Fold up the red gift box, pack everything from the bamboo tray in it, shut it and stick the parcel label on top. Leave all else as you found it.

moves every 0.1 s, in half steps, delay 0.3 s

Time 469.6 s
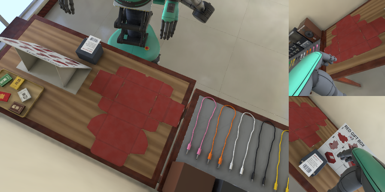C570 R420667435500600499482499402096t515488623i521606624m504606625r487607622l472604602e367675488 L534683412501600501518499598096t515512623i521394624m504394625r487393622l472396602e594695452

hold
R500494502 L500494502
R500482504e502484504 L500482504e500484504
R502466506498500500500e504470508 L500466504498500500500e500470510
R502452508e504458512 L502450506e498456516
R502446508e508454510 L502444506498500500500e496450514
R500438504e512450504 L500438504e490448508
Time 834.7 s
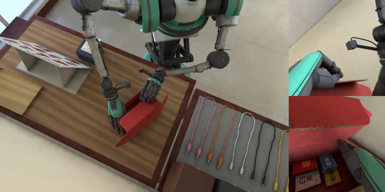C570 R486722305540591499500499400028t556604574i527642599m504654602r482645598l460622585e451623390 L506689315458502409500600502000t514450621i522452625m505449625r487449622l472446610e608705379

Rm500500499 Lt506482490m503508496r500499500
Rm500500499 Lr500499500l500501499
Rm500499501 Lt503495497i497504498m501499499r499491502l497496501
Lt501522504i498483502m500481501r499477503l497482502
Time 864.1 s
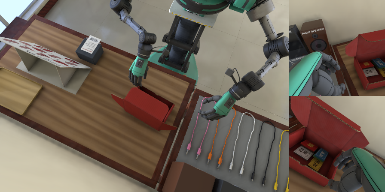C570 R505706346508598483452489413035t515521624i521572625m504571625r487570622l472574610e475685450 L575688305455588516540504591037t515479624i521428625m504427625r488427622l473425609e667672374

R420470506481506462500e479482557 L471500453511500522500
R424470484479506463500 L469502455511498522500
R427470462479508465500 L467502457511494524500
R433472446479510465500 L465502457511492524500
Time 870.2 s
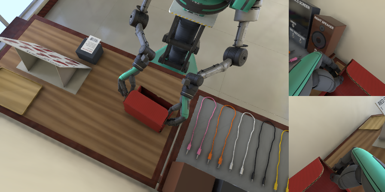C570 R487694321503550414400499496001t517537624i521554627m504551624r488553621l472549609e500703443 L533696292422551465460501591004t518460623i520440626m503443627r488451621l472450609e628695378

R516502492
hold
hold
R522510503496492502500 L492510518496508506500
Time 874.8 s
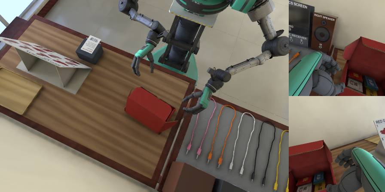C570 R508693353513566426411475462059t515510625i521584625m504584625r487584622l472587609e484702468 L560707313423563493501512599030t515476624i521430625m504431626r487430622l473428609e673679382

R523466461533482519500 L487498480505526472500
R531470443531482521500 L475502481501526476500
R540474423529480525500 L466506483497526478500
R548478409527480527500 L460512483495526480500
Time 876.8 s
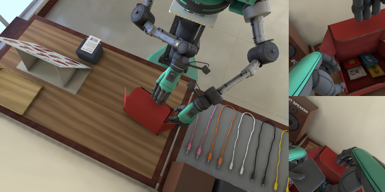C570 R529679315486597479448475419059t515510625i521584625m504584625r487584622l473586609e505668414 L546711302466591522554500584030t515476624i521430625m504431626r487430622l473428609e643668363

R452482571494512484500t500510500i500488501m500489500r500489500l500489500 L536488513506496510500
R432482588491516480500t500506500i500493500m500493500r500494500l500494500 L546482511508494516500l500498500
R432486580489516478500t500505499m500499499r500495500l500495500 L538478507506492518500
R430496568487518476500t500500499i500497500m500498500l500498500e438536562 L534474495507486520500
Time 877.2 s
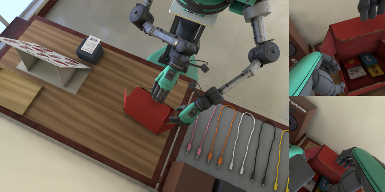C570 R527678319489597479445476420054t515512625i521581626m504581625r487581622l473583609e503669414 L548711303464590523553500585033t515477624i521429625m504429626r487429622l473427609e644668364

R427502558483518476500i500499500m500499500 L530472487509482522500
R425508550481520474500t500503500i500497500m500498500r500499500l500499500 L527468479509480524500
R425510546479520473500t500501501m500498500 L523468477507478526500
R429512542477520473500t500501500i500498500m500499500 L519466477507478526500
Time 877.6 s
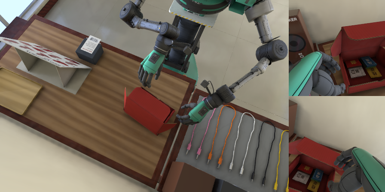C570 R516676332499596472435478428043t515518624i521575625m504576625r487575622l473576609e490678426 L554707304453585524548502588036t515479624i521428625m504428626r487427622l473425609e655669367

R435514538477518475500t500505499i500496499m500498499 L517470478507478524500
R443516529475518477500t500502500i500499500m499500500 L511472478505480522500e516494506
R452520519475520479500t500506500i500498500m500499500 L505478478505482522500
R462522509473520481500t500499501i500502501 L497482478503482520500
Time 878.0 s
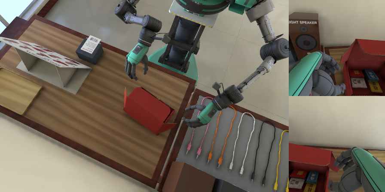C570 R500678342513588455421482442039t515519624i521572626m504574625r487574622l473575609e482686441 L559699299434573519532505595036t515479624i521428625m504428626r487427622l473425609e661669369

R472524499472520483500i500502500 L491488478502484518500
R478528495472520483500e513532540 L485490480502484516500
R484528492470520483500e519532534 L485492478502486516500
R484528490470522483500e525532529 L483492480500486516500
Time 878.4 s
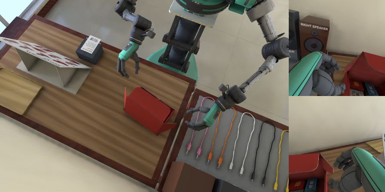C570 R491681344519576438412486455034t515523624i521571626m504573625r487574622l473575609e480693453 L559694294423562511519506598036t515479624i521428625m504428626r487427622l473425609e663669370

R486528490470522483500 L483492480500486516500
R484528490470522483500 L485490480502484516500
R484528490472520485500 L485494480502486516500
R490518494482512490500 L490494486500490510500
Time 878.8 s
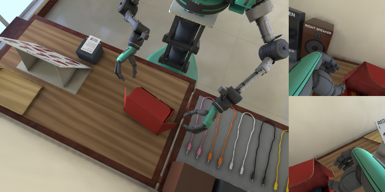C570 R487686342517560422405489471036t515521625i521573625m504572625r487574622l473575609e483700460 L555692290416554504509507599036t515479624i521428625m504428626r487427622l473425609e660671370

hold
hold
hold
hold
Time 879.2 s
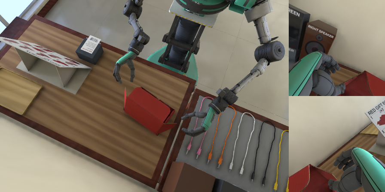C570 R484690340513545412402494483036t515521625i521573625m504572625r487574622l473575609e490706464 L553691286411546497500506600036t515479624i521428625m504428626r487427622l473425609e657674370

hold
R500498502
L498498502
R500498502
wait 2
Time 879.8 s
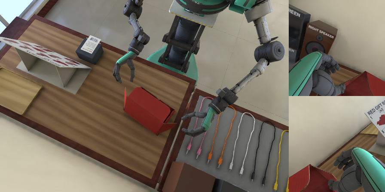C570 R485690340513545412402494483036t515521625i521573625m504572625r487574622l473575609e490706464 L553691286411546497500506600036t515479624i521428625m504428626r487427622l473425609e657675370

R500508482t500506500i500495500m500496500r500495500l500495500 L482510500500498502500t500494500i500505500m500506500r500505500l500505500
R499518464 L464520501500496502500
R499524452t500506500i500495500m500496500r500494500l500495500 L450526501500494500500i500505500m500506500r500505500l500505500
R499524454500498500500t500506500i500495500m500496500r500494500l500495500 L452524499500492500500t500496500i500505500m500506500r500505500l500505500
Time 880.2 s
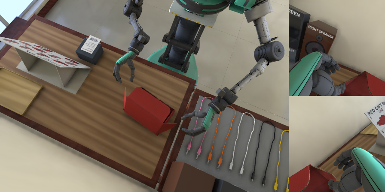C570 R485690340513545412402494483036t515521625i521573625m504572625r487573622l473575609e490706464 L552691286411546497500506600035t515479624i521428625m504428626r487427622l473426609e657675370

R499522454t500505500i500495500m500496500r500494500l500495500 L452524499500492500500t500496500i500505500m500506500r500505500l500505500
R499520458t500505500i500495500m500496500r500494500l500495500 L456522501500492500500t500496500i500506500m500506500r500505500l500505500
R499514472t500505500i500495500m500496500r500494500l500495500e503494480 L470514501t500496500i500506500m500506500r500505500l500505500
Rt499505500i500495500m500496500r500494500l500495500 L486506500500496500500t500496500i500506500m500506500r500505500l500505500
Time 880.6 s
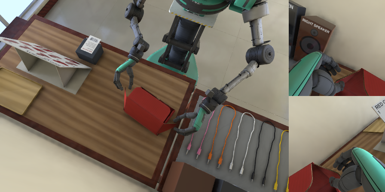C570 R484694331514545412402494482022t515529625i521566625m504567625r487566622l472568609e493706458 L543696286411546493496506600021t515472624i521435626m504436626r487434622l473432609e649680370

Rt499505500i500495500m500496500r500494500l500495500 Lt500496500i500506500m500506500r500505500l500505500
R502498502t500506500i500495500m500496500r500494500l500495500 L500498502500498500500t499495500i500506500m500506500r500505500l500505500
R502498500500502500500t500506500i500494500m500496501r500494500l500494500 L500498502502498500500t499495500i500506500m500505500r500505500l500505500
Rt500506500i500494500m499496501l500494500 L500500502502496500500t500495500m500504499r500506500l500505500
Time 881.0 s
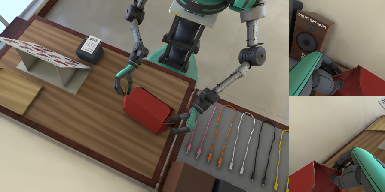C570 R484697326514545412402494482011t515535625i521560626m504562625r487558622l472562609e494705454 L538698286412546490492506600009t516467624i521442626m504444626r487441622l473439609e642684370

Rt500502499i500494500m499495500r500499499l500495500 L500500500t500498499i500502499r500506500l500506500
Ri500499499m500494499 L500500500500498500500t501494498i500503498r500507500l500507500
R500500500500502498500t500505498i500497499m500499499r500498499l501496500 Lt501490496i500505498m501504498
Rt501510497i499495498m500499499r500499499 Lt501487496i499505498r501503499
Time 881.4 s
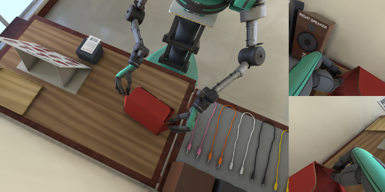C570 R484696326513545412402494483002t515539626i521554626m504557626r487554623l472555609e494705454 L538698286412546489490505599001t515464625i521448626m504448626r487447622l473445609e642685371

Rt501516496i500495498m500499499r501499500 Lr501503499
Rt501517495i500494498m500498499r501499500 Li499505498m500504498
L500498500
Ri499494497r500498499 Lr501504498
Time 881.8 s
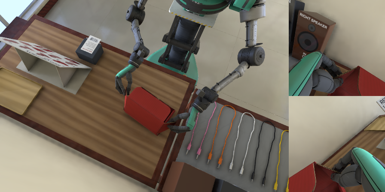C570 R484696326512545412402495483000t515538625i521552626m504554625r487553621l473551610e495705453 L538698286412546489490505599000t515464624i521449625m504449626r487450622l473451609e642685371

Rt501515495r500497499
R502500498
hold
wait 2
R508498490504510498500 L488496506504486500500e484514506
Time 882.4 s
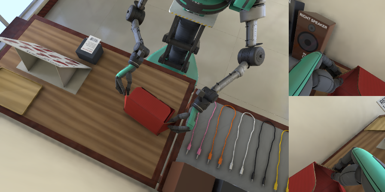C570 R484696326512545412402495484000t515539625i521552626m504554625r487553622l473550609e495705453 L538698286412546489490505599000t515463625i520449625m504449626r487451622l473451609e642685371

R518494482506520496500 L478492513506474498500
R525492475506528496500 L468490517506466498500
R529492473504530496500e536486439 L466490517506466498500
R533494469502530496500e528474435 L461492521506466500500
R535494469502528498500e522468437 L459492525504470500500t499489496r500501500
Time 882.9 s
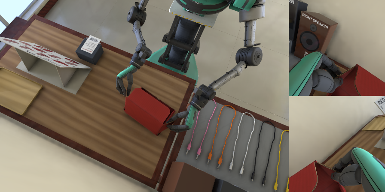C570 R485696325507547412401496490000t515539625i521553626m504554625r488552622l473550609e498705449 L536698287414547482482504598000t515463624i520448625m504449626r487452622l473451609e639688372

R529496477500518498500e519476458 L467494523502482502500
Rt499512495i500488495
Lt497491497
Rt497511496
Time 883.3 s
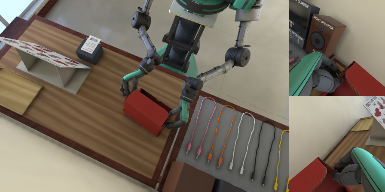C570 R489695320489549413401499512000t517540625i521557627m504554625r488551621l473550609e504701438 L532697288421550463458501591002t517462624i520444627m504446626r488453622l473451609e627693376

R512496494
R514498494 L484498512t496492497
R520508501494492504500e490506512 L493508520494506506500
R528520511488492508500e487516528 L501520530488506510500
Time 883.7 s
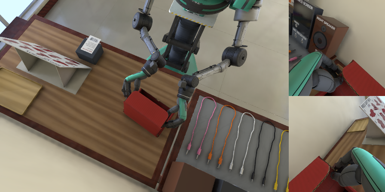C570 R489695319485549414401499517000t517541625i521557627m504555625r488551621l473550609e505700435 L531697289423550460454501589003t517461624i520442627m504445627r487452622l473451609e625693376

R531530519484490510500e487524540 L507530536486506512500
R531534521484488510500 L509536536486508514500t496492497i500513496m501510495
R529538519486484510500 L509540532486508512500
R526540517486482512500 L509542530486510512500
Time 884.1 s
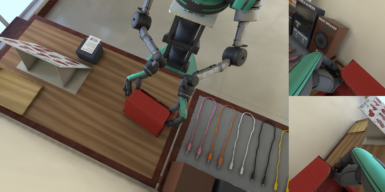C570 R491697322483544412401496517001t517540625i522558627m504555625r488551621l473550609e503701438 L533699291422545457454505588003t516462624i520442627m504445627r487452622l473451609e627696378

R522542517488482512500 L511544524486510510500
R520546515490482510500 L513548520486512508500
R514546516490482510500 L512548516488512508500t501491497m500508496r500502499e523520529
R510546516492484508500 L514548512490512506500
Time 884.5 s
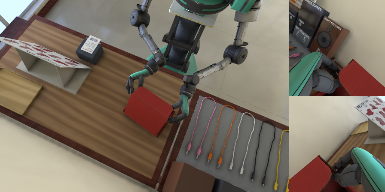C570 R494703327485533407401488512002t514539625i523558628m504555625r488551621l473550609e501706447 L537704296418533454455510589004t513463624i521442627m504445627r487453622l473451609e633703385

R506532508496488506500 L508534508494510504500
R502518502t500516495i498486495m501499500 Lt503489497
Lm500505498
hold
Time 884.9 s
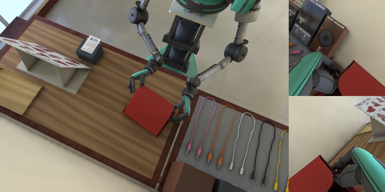C570 R497710331491525404402482505004t514536626i523558628m504554625r488551621l473550609e499708454 L540712298414525456459516590003t513464624i521444627m504447626r487454621l473451609e637707392

hold
Rt500510498i498492498m499500500 Li499512496r501500500
R500504498502496500500t500501500i500499500m499500500
Rt500499500i500501500m500501500r500501500l500501500
R500502502t500499499i500501500m501502500r500502500l500502500
R507498526t499499499i500502500m501503500r500503500l500503500e487500522
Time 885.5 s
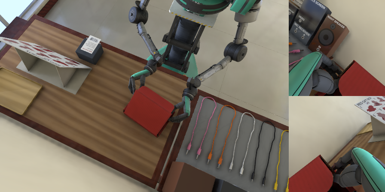C570 R497711331491524403402481504006t515535626i523559628m504554625r488551621l473550609e499709456 L540712299413524457460516590003t514464624i521444627m503448626r488454621l473451609e638708393

R515496552t499498499i500505500m500503500r500504500l500504500e481502540
R512492570502498500500t500495499i500511499m500508500r500509500l499511500 L498506502500502498500
R500486572504498502500t499493498i500515496m500513500r500512500l499514500 Lt501488497m501502499
R488480562510496504500t499491497i499512497m500515500r500516500l499517500
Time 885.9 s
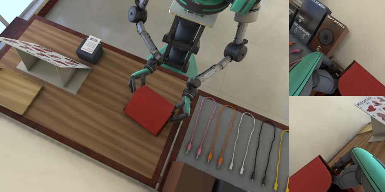C570 R498711334493525403402481503011t515531626i523559628m505556625r488553621l473553609e498709457 L540713299413524457460516590002t515464624i521445627m503449625r488454621l473451609e638708393

R481476550516492504500t498488496i499513498m500517500r500517501l501515500
R483472530524488505500t500486499i499513500m500518500r500519500l499519500 L502502498
R484468516530486507500t500491501m500512500l501514500
R488466504534484509500m500505500r500508500e456464495
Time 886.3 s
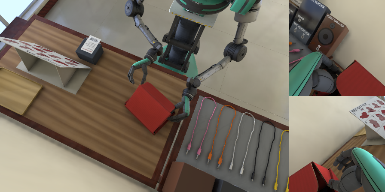C570 R498708347494530405402480500036t515521624i522573625m505571625r488568621l472569610e493708469 L540713299413524457460517590000t516463625i521447626m504450625r488454621l473451609e638708393

R490466500536484509500l501503499e456462485
R490466498538484509500
R490466496538484507500
R492466492536482507500 Lt499489496m500501500
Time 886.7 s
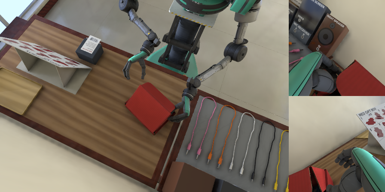C570 R496703351501549413404477486060t515509624i521584625m504585625r488584621l473586610e484703472 L540713299413524457461517590000t516463625i521447626m504450625r488454621l473451609e638708393

R496468486536482509500
R503468478536482511500
R511466468536480511500
R519468458534478509500
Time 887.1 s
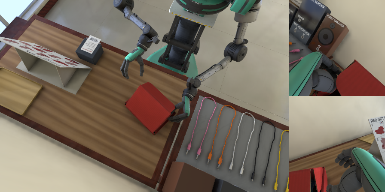C570 R494697350507569428408478469060t515509624i521584625m504584625r488585622l473586609e478696467 L540713299413524457461517590000t516463624i521447626m504450625r488454621l473451609e638708393

R523470449534478509500
R527470445534478511500
R529470443532478513500e522450411
R533476443532478513500
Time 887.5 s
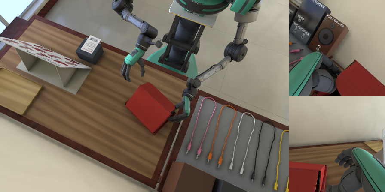C570 R497692344510585448415481451060t515509624i521584625m504584625r488585622l473586609e477690454 L540713299413524457461517590000t516463624i521447626m504450625r488454621l473451609e638708393

R533482443530478513500
R537492441530476513500
R539502441528476515500
R540510439526476517500
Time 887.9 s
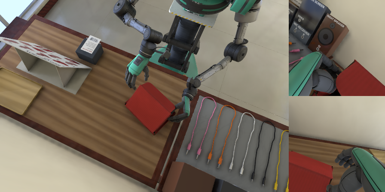C570 R503687334509595471425487435060t515509624i521584625m504584625r488585622l473586609e481681437 L540713299413524457461517590000t516463624i521447626m504450625r488454621l473451609e638708393

R539512443524476517500
R527508461516484512500
hold
hold
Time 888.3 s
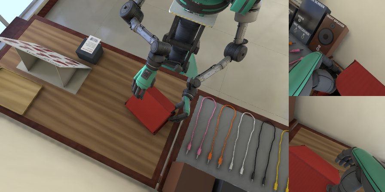C570 R510688323501600492438494422060t515509624i521584625m504584625r488585622l473586609e491671422 L540713299413524457461517590000t516463624i521447626m504450625r488454621l473451609e638708393

Lt498489496m499500500
hold
hold
R504512508500506498500 Lt499492498i499507497
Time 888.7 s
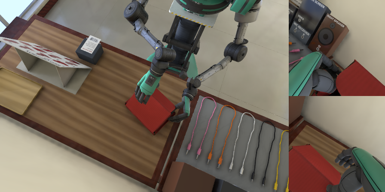C570 R512688320498600497442496419060t515509624i521584625m504584625r488585622l473586609e497667417 L540713299413524457461517590000t516463624i521447626m504450625r488454621l473451609e638708393

R508524518502514498500 Lt500497499i500502499
R511532524502518498500 Lt500501500i500499500m500499500r500499500l500499500
R511532524502516498500 L500500500t500501500i500499500r500498500l500498500
R511530524504516498500 Lt500502500i500498500m500498500r500497500l500497500
